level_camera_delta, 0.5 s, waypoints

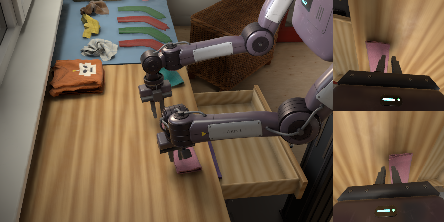R -6 889 1028, 14 98 -15, 97 -10 24, 18. L 54 889 818, 5 98 19, -97 9 -23, 18. Base. Camera 1717, 2 65 76, 100 -3 0

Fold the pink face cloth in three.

R518493497497500516493 L515492515496500516492 B500500500
